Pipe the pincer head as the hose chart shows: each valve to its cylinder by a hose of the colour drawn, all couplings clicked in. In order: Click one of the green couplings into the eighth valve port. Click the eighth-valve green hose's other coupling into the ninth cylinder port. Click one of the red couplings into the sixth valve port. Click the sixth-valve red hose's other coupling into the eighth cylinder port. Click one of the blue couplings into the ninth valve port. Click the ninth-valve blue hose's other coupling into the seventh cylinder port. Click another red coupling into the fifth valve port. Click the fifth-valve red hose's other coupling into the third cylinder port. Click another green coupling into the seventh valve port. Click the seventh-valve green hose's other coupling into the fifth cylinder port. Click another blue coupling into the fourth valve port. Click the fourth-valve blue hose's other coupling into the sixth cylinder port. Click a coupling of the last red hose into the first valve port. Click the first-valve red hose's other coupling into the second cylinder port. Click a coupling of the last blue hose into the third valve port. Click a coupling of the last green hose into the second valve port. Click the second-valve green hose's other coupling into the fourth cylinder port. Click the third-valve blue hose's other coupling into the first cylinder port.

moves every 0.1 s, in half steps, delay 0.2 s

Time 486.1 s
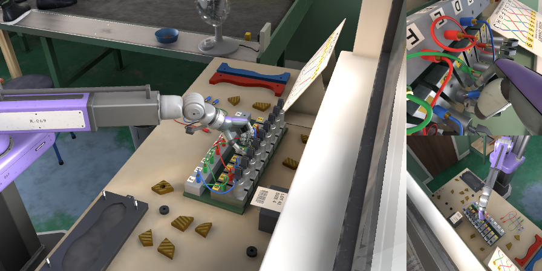C538 R522719512551568448559515579006t515530622i516565623m506537587r491531579l482532571e457676513

Rt500506500i500495499
hold
Rt500501499i500501500
Rt501505498i501496500m500499499r500500498l501500499
Rt501509496i501491498m500498496r500499496l501499497
Rt502512496i502487497l502499496
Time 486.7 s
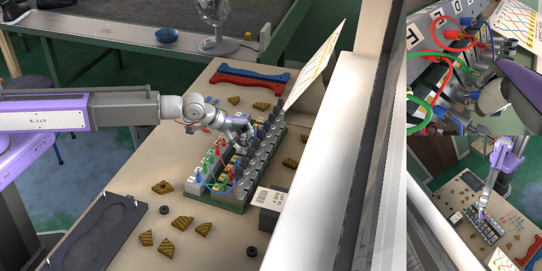C538 R522719512551568448559515579001t515534622i516564622m506537587r491531579l482532570e457676513

Rt501511496m500498496r500499496l502499496
Rt501507498i501493498m500498496r500499496l502500496
R500496498t499503500i500497500m500498496r500499496l501499496
Rt500503500m500499496r500499496
Rt500504499i501497499m500499496r500499496l500500498
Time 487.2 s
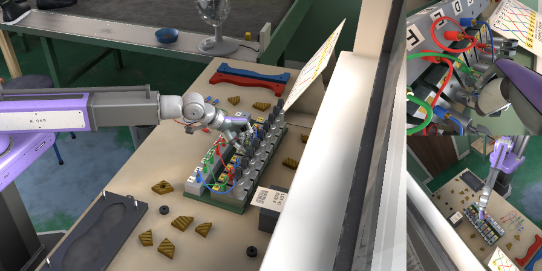C538 R522719513551568448559515579000t516541620i517555621m506534582r492530574l483531564e457676513

Rt500506499i501495499l500501500
hold
R496484499
R490468502t499507498i500494498m500500499r500501498
R479448509
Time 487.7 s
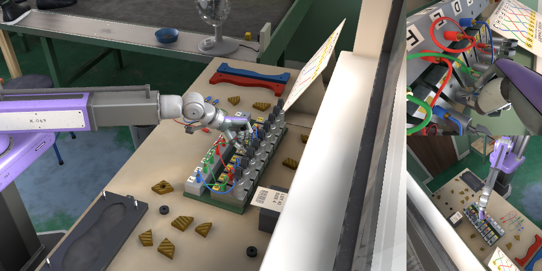C538 R522718513551568448559515579000t517542621i517554621m506533578r492529570l483531562e457675513

R468436514t500508498i501494498
R456430521t500509497i501493497m501499497r500500496l501500499
R445432527t500510496i501492497m501499496l501500498
R432440536t500511496i501490497m501499496r500499496l501500498
R427450540t501512495i502489496m500499496r500500496l500500498
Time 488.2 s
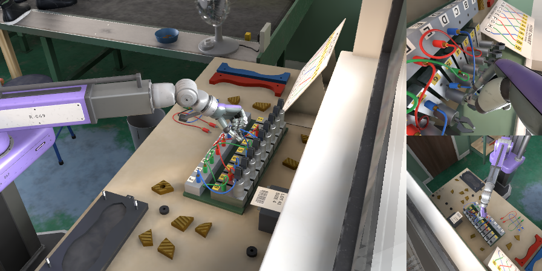C538 R513703517551568448559515579000t516543621i517554620m507534577r492530568l483531560e448663517

R426464544505502503500t499498501i499504501m500501504r500500504l500500505
R430476543509506504500t499501501i500501500m499503511r499502511l499501512
R443486536520514508500t499503501i500498500
R456490525531520511500t499502500i500498500m500502508
R468494520538524514500i500499500
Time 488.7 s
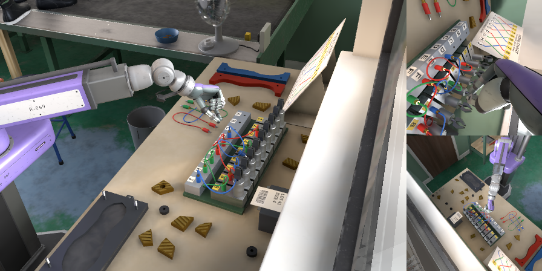C538 R498695527549571450561513578000t516542622i517556621m506535581r492530575l483531566e433656524

R473496517540524513500t499502499
R475498514540524513500t499507497i500496499m500500501r500500498l500500499
R481498508529518510500i501496499m500499499r500499496l501500497
Rm500498497
Rm501498497r500499496l501500497
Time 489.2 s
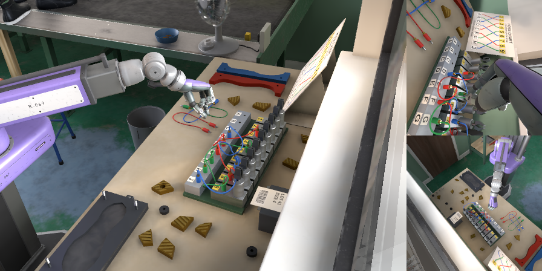C538 R489695532532589468575497566000t517542623i517554621m506536583r491531578l482532569e430653523

Rm501498497r500499496l501500497
R498498499r500499496 B499502500
Rm500499497r500499496 B497509500
Rr500500497 B493519500
Rl501500500 B489529500
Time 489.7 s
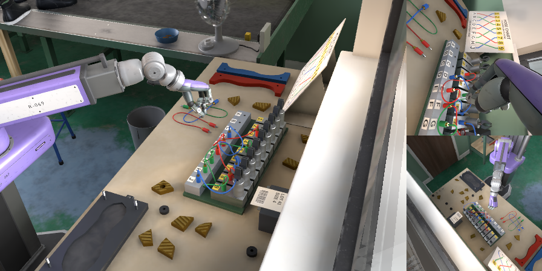C538 R489695534530591470577496564000t517543622i517554621m506535581r491530572l483531564e430653524

B486537500
B484544500
B482550501
B480552501
B480553500
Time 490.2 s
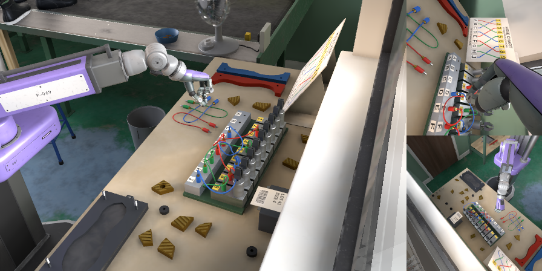C538 R490695553530591470577496564000t516543622i517554621m506535580r492530571l483531563e431653547

Rt499505498 B480553500
B482550500
Ri500498499 B483545500
B486537500
B489529500
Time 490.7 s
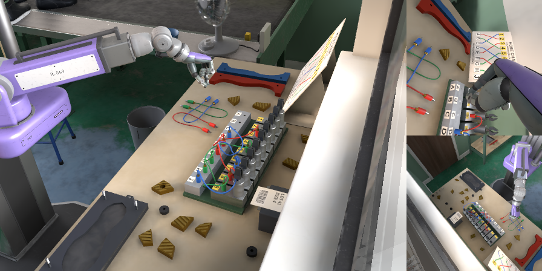C538 R491695584530590470577496564000t516542622i517554621m506535580r492530571l483531563e433653576

B493520501
B496510501
hold
hold
hold
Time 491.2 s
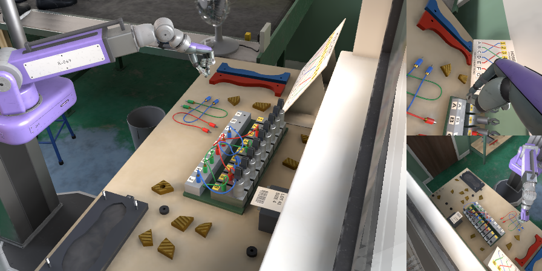C538 R492695596530590470577496564000t516543622i517555620m506535580r492530571l483531563e433653586

hold
Rt499505498
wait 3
R500498498500502500500
R499492494503510497500t499503499i500499500m500499499r500500499l501500501
R501488487505518495500t499495500i500505501m500500502r500500503l500500502
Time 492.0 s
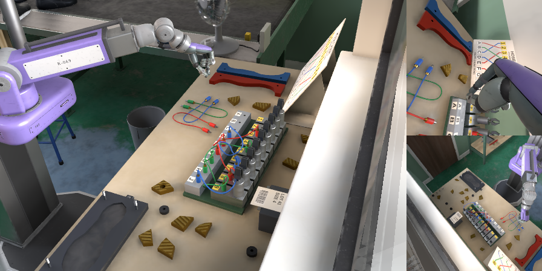C538 R492695596530590470577496564000t516543622i517555620m506535580r492530571l483531563e433653586

R502486483506528492500t499487500i499511502m500501505r500500505l499501504
R505490476508536490500t498485500i498512502m500501506l499502504
R505492470511544487500t499489500r500502504l500501506
R508492463513550485500i499503500
R508494455513554485500
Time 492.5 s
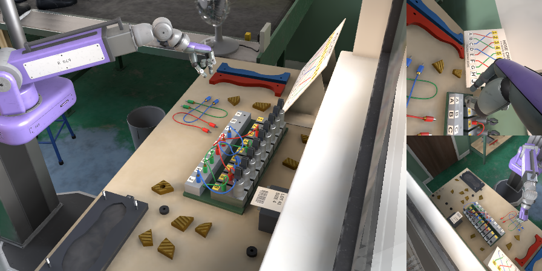C538 R493693592528591469588488545005t515531622i516566623m506536586r492530576l482532567e431653587

R511496450513556485500
R512498446513558485500
R512498444513556485500
R513500442513556485500
R513500440513556485500
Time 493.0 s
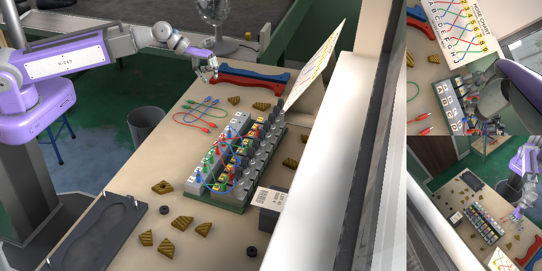C538 R496692580524591468596474498009t515528622i515567622m506536587r492532578l482532571e432656588

R514502437511558485500
R514502435511558485500
R514504437513558487500
R514506437513556487500
R516508435513556485500
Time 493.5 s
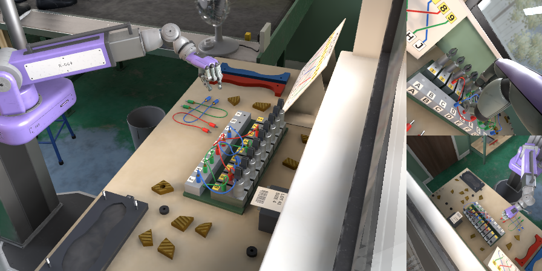C538 R500693565520592468580465451009t515528622i515567622m506536587r492532578l482532571e441658587

R515508433513556485500
R513508433513558487500
R514508435513558487500
R514510435513558487500
R514510435513556487500
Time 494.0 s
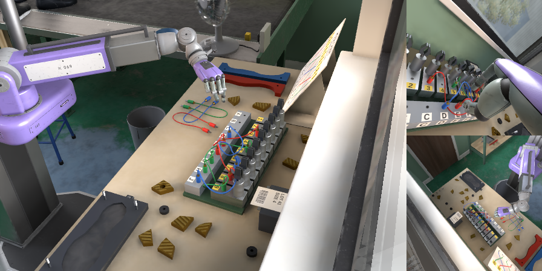C538 R503696550517594471542466416009t515528622i515567622m506536587r492532578l482532571e457660582

R514512435513556487500
R512512438513556487500
R513514440513556487500
R513516442513556487500
R511518442513556487500
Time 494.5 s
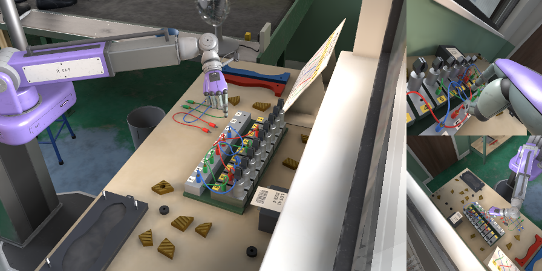C538 R507699534515595474493475403009t515528622i515567622m506536587r492532578l482532571e475660571

R510518444513556487500
R509518451513552487500
R509518457513550487500
R507518466511544487500
R504518470510538490500
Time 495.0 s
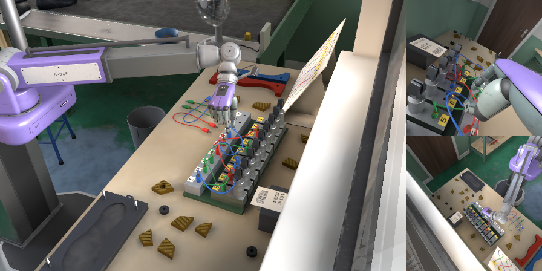C538 R511704521516596479447490416009t515528622i515567622m506536587r492532578l482532571e491661557

R501524477506528492500
R502526481505520495500
R500518490
R497506497502504500500
hold
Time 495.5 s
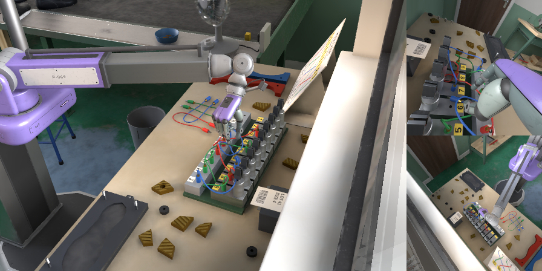C538 R512711515517597480426500433009t515528622i515567622m506536587r492532578l482532571e497664548

hold
hold
R507504486498500498500t500501500i500501500
R516512472497500497500t500502500i500500501
R520518469497500497500
R515520476497502497500i500499500
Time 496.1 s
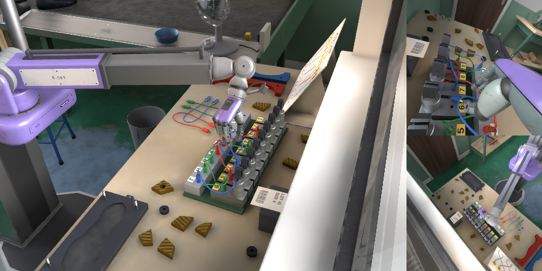C538 R513712513518596480425500434009t515528622i515567622m506536587r492532578l482532571e498666546

R507526486497502497500t500503500i500498500
R501532494t501508498i501494499m500499498r500499497l501500498
R496534501t500501500i500499500m500501500r499500500l500501500
R495534505t500503499i500498500m500500499r500499499l500500499
R492528508t499497501i499504501m500501501r500500501l500500501
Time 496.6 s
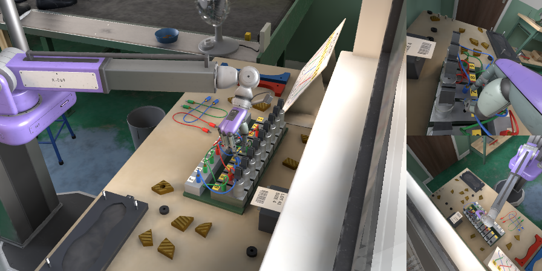C538 R516719509519596478424500435001t515534621i516564622m506536586r492531577l482532570e500673544

R491522506i500499500
R493514504t500498501
R495508503
R496502501
hold
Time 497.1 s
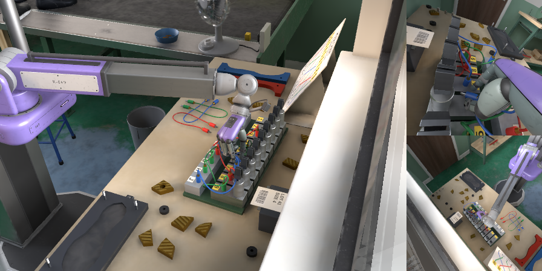C538 R515726511519596478424500435004t515532622i516564622m506536587r492531578l482532570e499677546

hold
R496500501
R495502503t500502500i500498500
Rt500506500i501495499
hold
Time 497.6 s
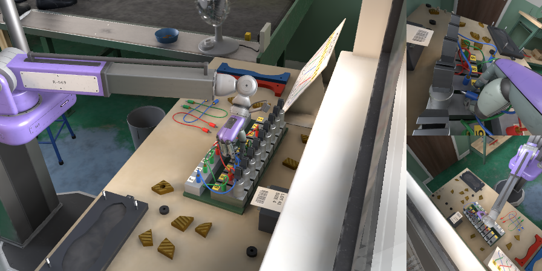C538 R515726511519596478424500435003t515532622i516563622m506537587r492531578l482532570e499678546

Rt500505500i500499500
Rt500504498i500497499r500500499
Rt500509496i501492498m500498496r500499496l501500498
Rt501513494i502486496l502499496
Rm500498496r500499496
